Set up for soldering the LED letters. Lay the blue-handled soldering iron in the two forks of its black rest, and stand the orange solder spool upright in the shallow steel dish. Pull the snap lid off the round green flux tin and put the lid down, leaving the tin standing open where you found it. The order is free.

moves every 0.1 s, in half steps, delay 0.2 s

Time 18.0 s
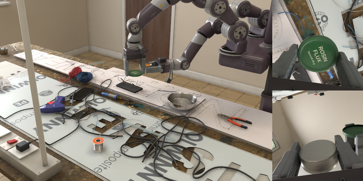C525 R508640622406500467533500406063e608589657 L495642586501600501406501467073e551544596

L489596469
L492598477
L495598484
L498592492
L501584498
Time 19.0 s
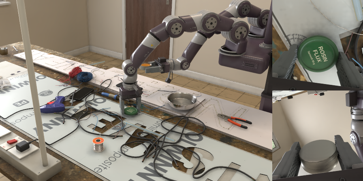C525 R508640622406500467533500406063e608589657 L492683578501600500406501467073e542578589

L504500502500500500513
hold
hold
hold
hold
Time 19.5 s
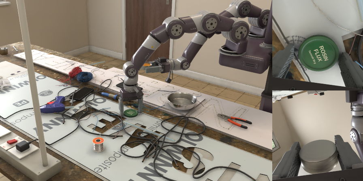C525 R509640623406500467533500406063e608590657 L492684578500600500406500467085e542579590

hold
L501490498
L503476499
L502452501
L504428502500500500504
L506408506
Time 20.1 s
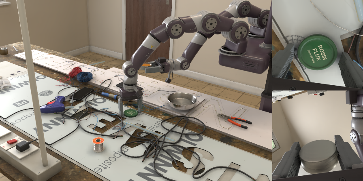C525 R508640622406500467533500406063e608590657 L492681578500600500406500467086e542574590

L508398511
L510394519
L514396525
L517398532
L520402538
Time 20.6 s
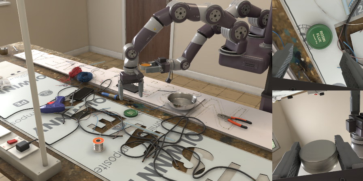C525 R508640622406500467533500406063e608590657 L493657581499600500406499467090e548553593

L523410546
L527422555
L533442570
L537458583
L541472592
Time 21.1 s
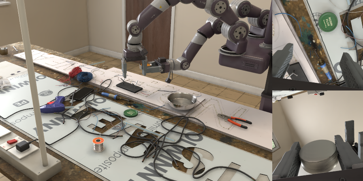C525 R508640622406500467533500406063e608590657 L498634593499600500406499467090e557536601

L544482596
L543494589
L537504579
L529516561
L520528543
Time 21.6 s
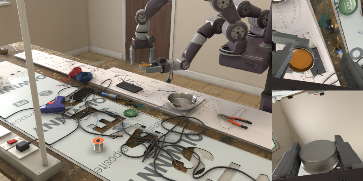C525 R508640623406500467533500406063e608590657 L508629616500600500406500467090e564529613

L513532523
L507530508
L504520502
L504510502
hold
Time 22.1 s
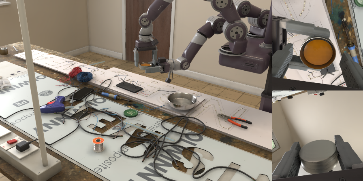C525 R508640622406500467533500406063e608590657 L511637623500600500406500467090e562532616

hold
L503498499499500502460
L503498499499500502460
L503498499500500500460
L502496501500500500490
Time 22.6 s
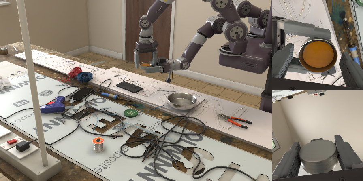C525 R508640622406500467533500406063e608590657 L511638623500600500406500467064e562533616

L502496501500500500490
L504498502500500500490
hold
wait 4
R503496499500500500527
hold
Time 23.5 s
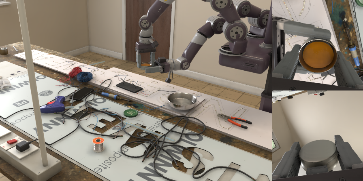C525 R508640623406500467533500406063e608590657 L511638624500600500406500467064e562533616

hold
hold
R510498503 L503496499
R520498509
R538498514 L505500498
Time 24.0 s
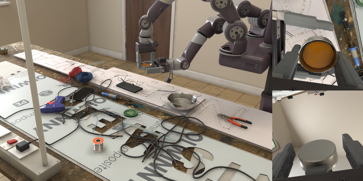C525 R509640622406500467533500406090e608589657 L511638624500600500406500467064e562533616

R559498521 L513508498
R578496528502500501500 L523522494499498502500
R588492534504500500500 L537538490499496502500
R587486537508502498500 L546556486500496500500
R578478540514502494500 L552570483500496500500
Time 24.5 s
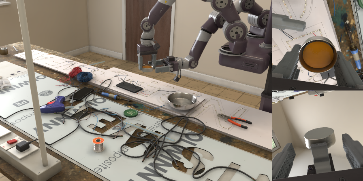C525 R525640628406502467533501406090e613579659 L515643622500600500406500466064e561534616

R563470539524502490500 L551578485500494500500
R554462538530502487500 L546586486500494500500
R549458540531500485500 L537588490500496500500
R548456542532500483500 L524584493501496503500
R550456543532500483500 L515570497
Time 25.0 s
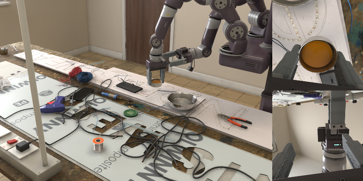C525 R542632639406518470533518407090e622558664 L527665618501600500408501462064e556544615

R551456541532498483500 L508552498
R551456541533496481500 L504534500
R552456542533496481500 L502518501
R554454543531496480500
R553454545530494478500
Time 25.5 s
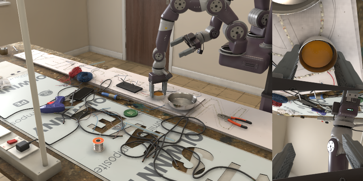C525 R555621649412541476540538417090e637535671 L528679618500600500408500461064e551555615

R553454545530494478500 L503498499500500500518
R555452545530492478500
R554454543527492478500 L502498501
R550460538525494479500
R540468531518494483500
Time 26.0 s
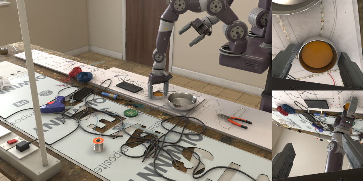C525 R569609661423562484554549431090e657519678 L528679618500600500408500461082e551555615

R527478521511496488500e524490506 Le493498501
R516488513508498493500
R506494506
hold
hold
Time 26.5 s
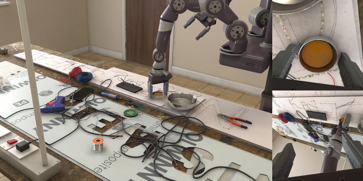C525 R575604665430571489560550438090e665515679 L528679618500600500408500461082e550555615

R504498502
L503492499
R504498502 L502484501
L495470502499498502500
L485454503501494503500
L469440504500490504500
